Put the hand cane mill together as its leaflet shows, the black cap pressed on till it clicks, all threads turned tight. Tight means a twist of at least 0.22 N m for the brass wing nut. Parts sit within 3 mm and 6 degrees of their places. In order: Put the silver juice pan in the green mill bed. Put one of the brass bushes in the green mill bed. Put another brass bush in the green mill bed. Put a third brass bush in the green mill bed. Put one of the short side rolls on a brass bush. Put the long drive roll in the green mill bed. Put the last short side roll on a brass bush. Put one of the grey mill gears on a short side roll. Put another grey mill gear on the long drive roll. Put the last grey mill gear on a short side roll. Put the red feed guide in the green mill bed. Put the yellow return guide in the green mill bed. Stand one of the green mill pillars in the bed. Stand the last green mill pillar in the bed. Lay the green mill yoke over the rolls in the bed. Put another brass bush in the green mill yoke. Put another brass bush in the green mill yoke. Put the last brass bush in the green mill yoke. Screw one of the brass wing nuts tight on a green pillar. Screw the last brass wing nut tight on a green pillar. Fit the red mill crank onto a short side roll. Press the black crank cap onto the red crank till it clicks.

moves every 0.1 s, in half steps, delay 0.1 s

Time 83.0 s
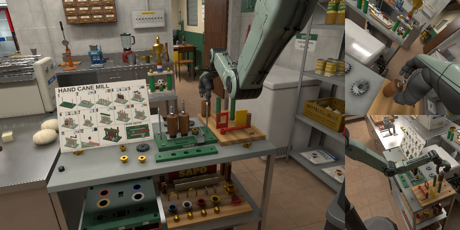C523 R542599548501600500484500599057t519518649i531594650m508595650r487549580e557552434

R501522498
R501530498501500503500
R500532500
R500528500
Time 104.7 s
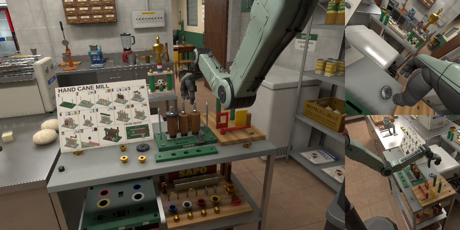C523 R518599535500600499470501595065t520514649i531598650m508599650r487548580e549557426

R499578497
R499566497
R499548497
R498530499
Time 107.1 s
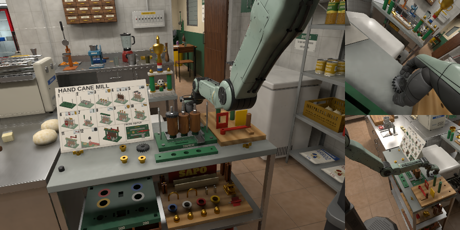C523 R518629535500600500470500595065t520514649i531598650m508598650r487548580e549557425

Rt500505500i500495500m500495500
Rt500504500i500495500m500495500
Rt500504500i500495500m500495500
Rt500499500i500499500m500501500
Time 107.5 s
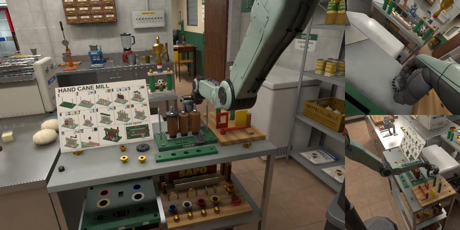C523 R518629535500600500470500595054t520519649i531593650m508593650r487548580e549557425

Rt500509499i500496499m500497499r500500499
Rt501519497i499492499m500492498r500500496
Rt502527495i499488498m500487497
Rt502524495r500500496
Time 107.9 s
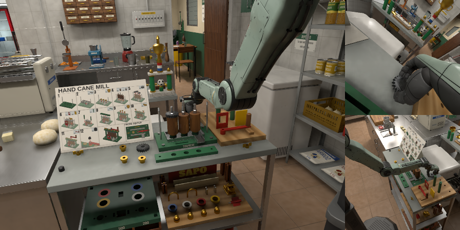C523 R518629535500600500470500595051t519521648i531591650m508592650r487548578e549557425

Rt502525495i499486498m500486497r500500497
R500496500r500500497
R500484500r500500497
R500466500r500501497
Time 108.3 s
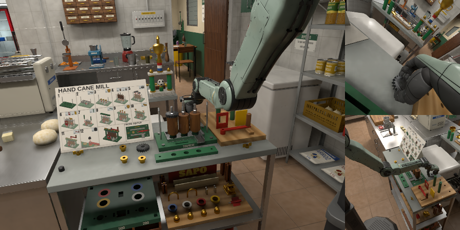C523 R518629535500600500470500595048t519522649i532590650m508590650r487548574e549557425

R498442499
R499422497t503526494r500501497
R498406492
R498400487500500500500
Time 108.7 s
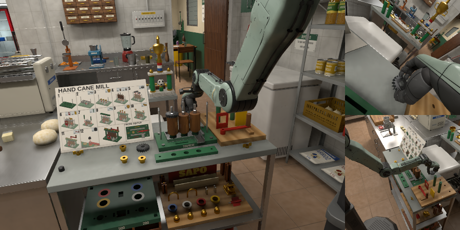C523 R518617535500600500470500595048t519522649i532589650m508590650r487549571e550558423

R495396481r500501498
R493396475
R491402463
R489410447
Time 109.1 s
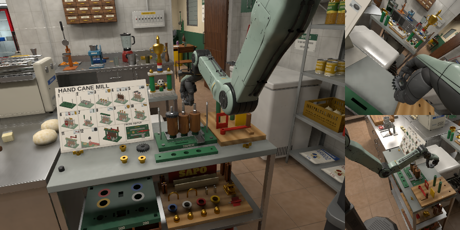C523 R517595531500600501470499595048t519522649i532590650m508590650r487550568e549559422

R485426429
R483442417498500499500
R481460408
R479472405
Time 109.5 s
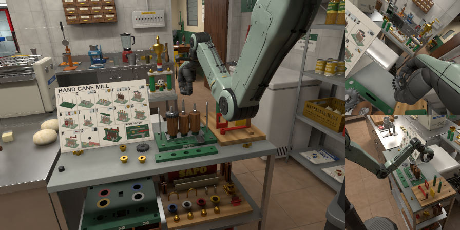C523 R514579516500600501471499596048t519522649i532590650m508590650r487551567e548563415

R479480412
R483486426497502501500
R489498450t504525494i497486497r500501500
R494510474
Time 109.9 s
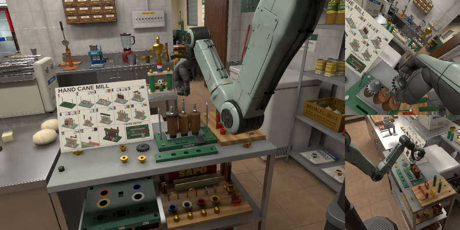C523 R510574497500600501471499596048t519522649i532590650m508590650r487551567e548567404

R498514492
R498512499
R500506500
hold
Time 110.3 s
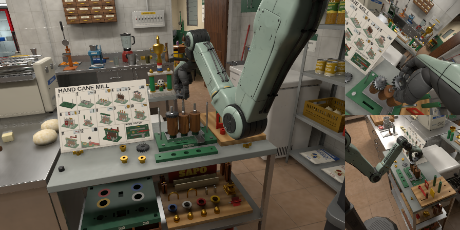C523 R509576494500600500471500596048t521522648i531590650m508589650r487551567e549568401

hold
hold
hold
Rt501525494m500488496
hold
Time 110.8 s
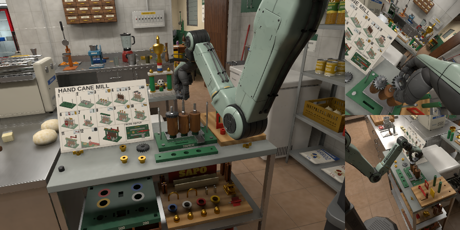C523 R509577494500600500471500596048t521522648i531590650m508589650r487552567e549568401

hold
R501500498500502500500
R500502500500506500500
R500502500500506500500
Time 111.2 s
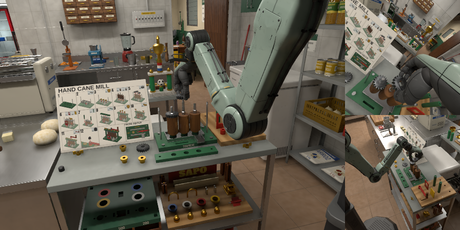C523 R509577493500600500473500596048t520522648i531589650m508589650r487552567e549569401

R500504500502504501500
R501514498
R501522498500502500500
R501530498
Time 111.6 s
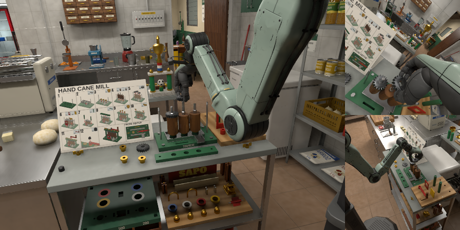C523 R509579493499600500475499597048t520522648i531589650m508589650r487552567e549569399

R500534500
R500536500
R500536500
R500530500
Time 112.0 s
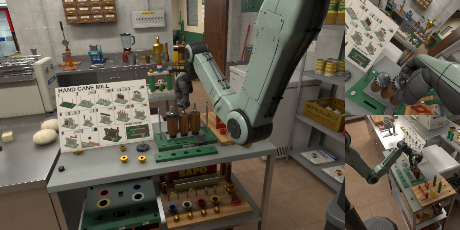C523 R509587494500600500476500597048t520522648i531589650m508589650r487552567e551570396

R501522498
R501510498
hold
hold
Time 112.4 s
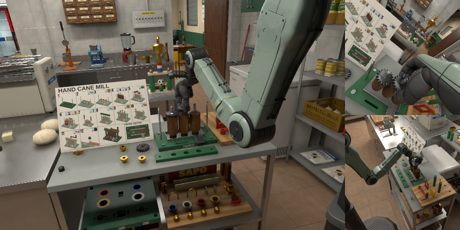C523 R509591493499600500476500597048t520522648i531589650m508589650r487552567e551571393

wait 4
R500500500499500502500
R498500499500502504500
R500502500
R500506500
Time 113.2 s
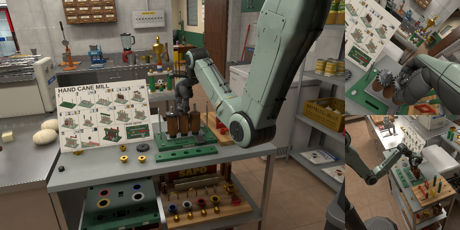C523 R509592493498600500477499597048t520522648i531589650m508589650r487552567e552571393

R500508500
R500508500
R500508500
R500508500
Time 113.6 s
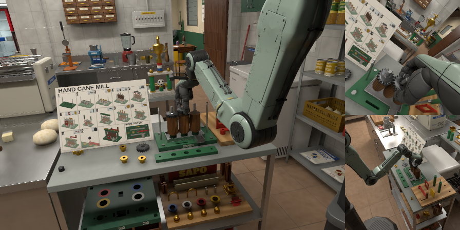C523 R509594494498600500477499597048t520522648i531589650m508589650r487552567e552571392

R500506500
R500506500
R501508498
R501508498
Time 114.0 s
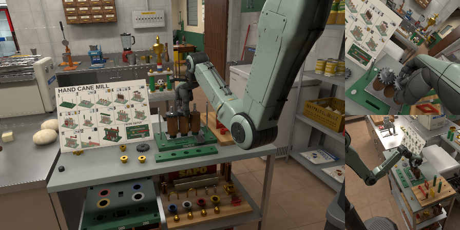C523 R509596494498600500477499597048t520522648i531589650m508589650r487552567e552571392

R500506500
hold
Rt501526495
hold
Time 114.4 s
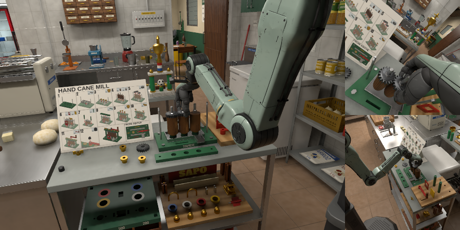C523 R509597494498600500477499597048t520522648i531589650m508589649r487552567e553571391

hold
hold
R500502500t501513498i499493499m500494499
Rt501500500i500500501m500499500
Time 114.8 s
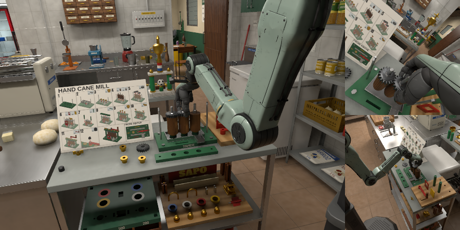C523 R509597493498600500477499597048t519522649i531589650m508589649r487552567e553571391

Rt500499500i500501500m500501500
hold
Rt499500500i500501500m500501500
Rt500499500i500501500m500501500
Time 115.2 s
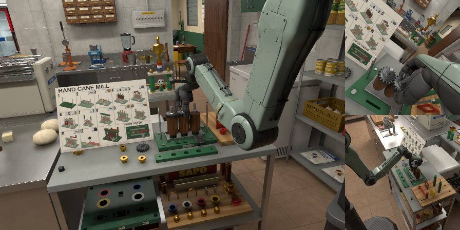C523 R509597494498600500477499597052t520519649i531591650m507591650r487552567e553571391

Rt500496500i500505500m500505500r500500501
Rt500493500i499508499m500509500r500498505
Rt500494500m501507500r500499506
Rt500497500i500503500m501503500r500499506
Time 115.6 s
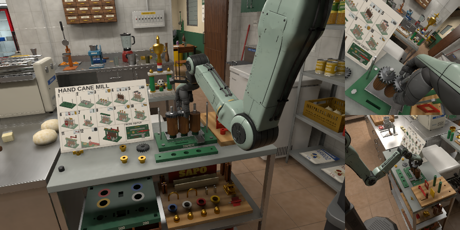C523 R509597494498600500477499597063t519515649i531597650m508597650r487550570e553571391

Rr500499507
Rt500501500
R500490500r500499504
R500476500r500499502
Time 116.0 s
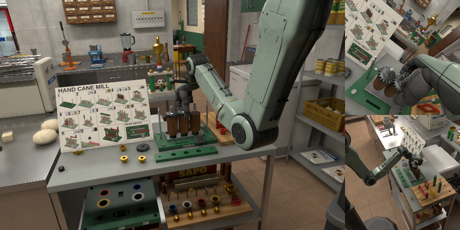C523 R509597493498600500477499597066t519513649i531599650m508599650r487549578e553571391

R489460498500494500500
R472448496500486500500
R453456494500478500500
R437480489498470499500
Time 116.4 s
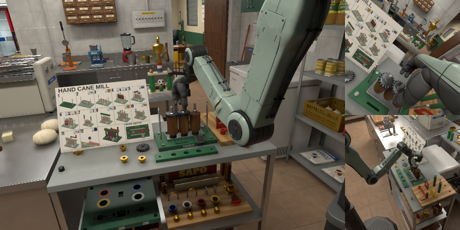C523 R505587493497600500470499595065t519514649i531598650m508599650r487548579e551570394

R428500489498466499500
R426510488500464500500
R427514486502464501500
R429516482500464500500
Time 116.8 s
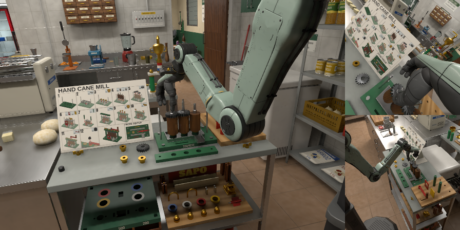C523 R489588490499600500446500584065t519514649i531598650m508599650r487548579e547569399

R430516481500464500500
R431516479500466500500
R433516473500466500500
R435516465502464501500
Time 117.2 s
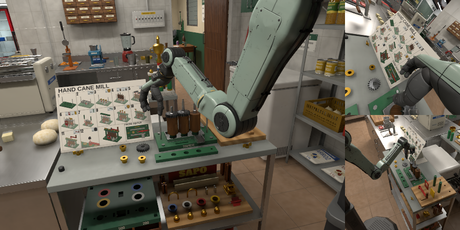C523 R474591486500600499425501566065t519514649i531598650m508599650r487548579e542567402

R447530460502468501500
R462556462499476502500
R476578470499484502500
R487588483499492502500
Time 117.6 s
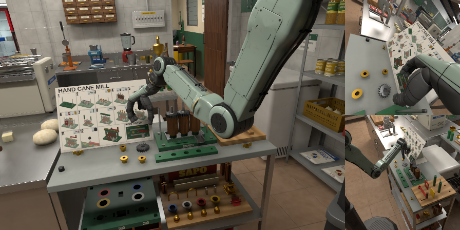C523 R463601477500600500412501548065t519514649i531598650m508599650r487548579e539567401

R497584494500496500500
R501570498
R501552498
R503532499
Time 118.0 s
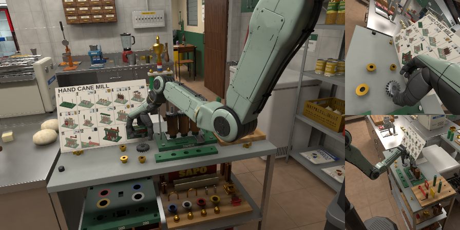C523 R462618476501600499411501545065t519514649i531598650m508599650r487548579e541568398

R503516499
hold
hold
hold
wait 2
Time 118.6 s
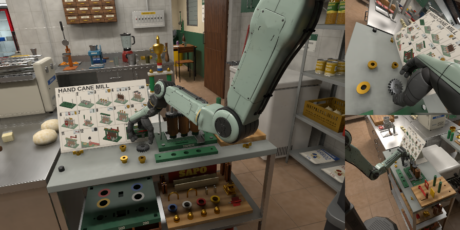C523 R462621476500600500411500545065t519514649i531598650m508599650r487548579e541568397

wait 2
R500510500
R500522500
R500530500
R500532500
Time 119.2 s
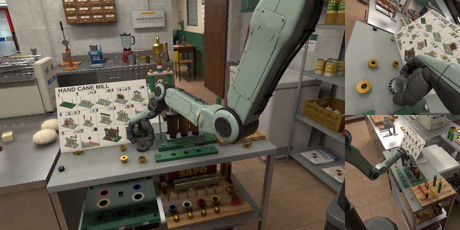C523 R462624476500600500411501545065t519514649i531598650m508599650r487548579e541568397

R500526500
R500518500
R500510500
hold
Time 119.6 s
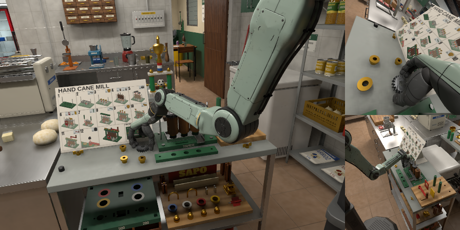C523 R462629476500600500411501545065t519514649i531598650m508599650r487548579e541568397

hold
Rt500502500i500498500m500498500
Rt500505500i500495500m500495500
hold
Rt500505500i500495500m500495500
Rt500504500i500495500m500495500
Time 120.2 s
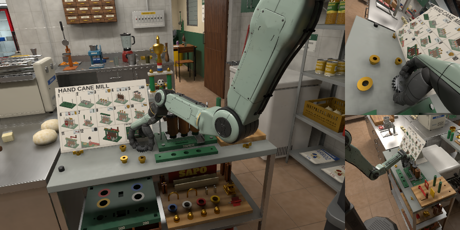C523 R462629476500600500411500545058t519518649i531595650m508595650r487548579e542568397

Rt500504500i500494500m500495500
Ri500498500m500498500
Rt501514498i499494499m499495498r500501497
Rt502524496i499490498m499491497r500500496
Rt502526495i499488498m499489497
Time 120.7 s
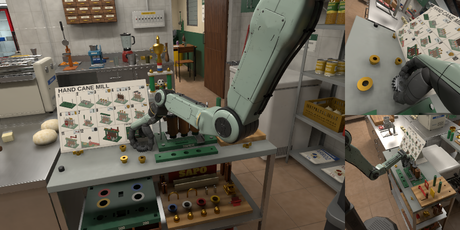C523 R462629476500600500411500545052t519520649i531592650m508592650r487549578e542568397

Rt502527495i499486498m500487497r500500497
Rr500500497
R500498500i498485497r500500497
R500486500m500488497r500501497
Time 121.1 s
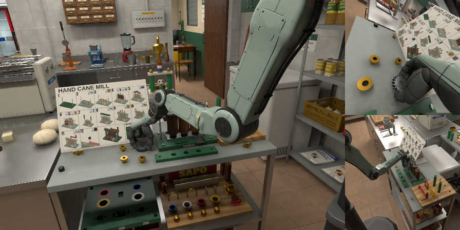C523 R462629476500600500411500545048t520523649i531590650m508590649r487548574e542568397

R500468500r500501497
R499444502
R500426500t501525494r500501497
R500410500
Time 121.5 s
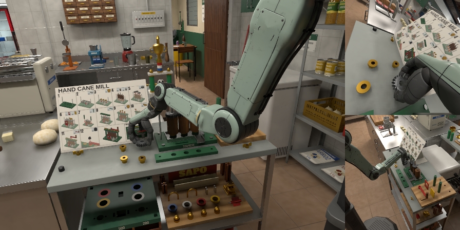C523 R462620476500600500411500545048t520522649i531590650m508590649r487549571e542568397

R500400500500500500500
R499396502r500501498
R500396500
R507398504498504499500
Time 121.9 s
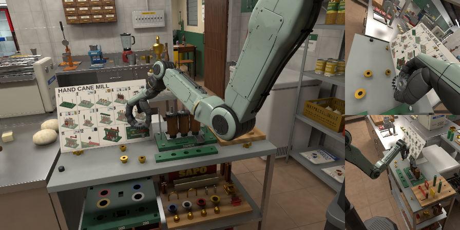C523 R462599476500600500411500546048t520522649i531590650m508590649r487551568e540567399

R521406507500510500500
R548430516500520500500
R571456525498528499500
R584474527498532499500
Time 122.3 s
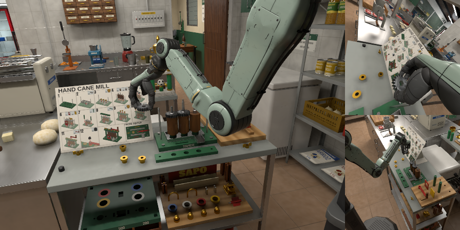C523 R470581478500600500417499555048t520522649i531590650m508590649r487551567e539566403

R585480528500534500500
R583482529500534500500
R583482529498534499500
R585482528499536497500
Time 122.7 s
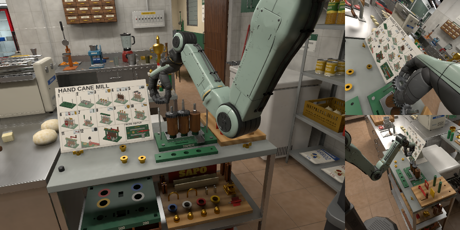C523 R488577485499600500434499575048t520522649i531590650m508590649r487551567e544567402

R585482528501536498500
R585482528501534498500
R585482528499534497500t500525494i498487498r500501500
R583488529499534497500
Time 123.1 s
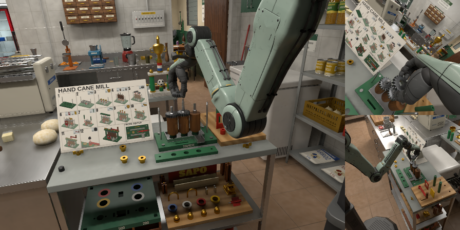C523 R507573491499600500456499590048t520522649i531590650m508590649r487551567e549568402

R576498528501532498500
R555526518500522500500
R529548510500512500500
R510548503
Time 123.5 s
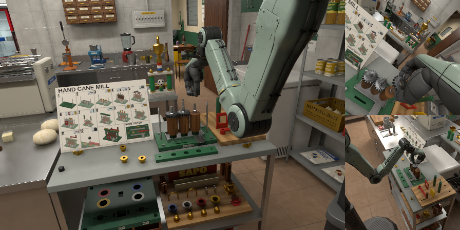C523 R522576496499600500475500597048t519523649i531590650m508590649r487552567e552569402

R501534498
R498522499501500498500
R500514500
hold
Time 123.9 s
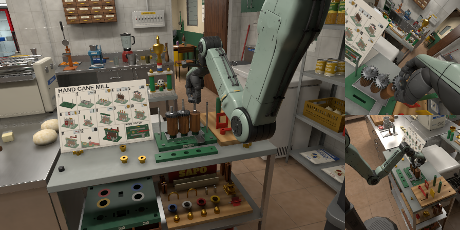C523 R522583496500600500476500597048t519523649i531590650m508590649r487552567e554570397

hold
hold
hold
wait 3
R500498500501496498500
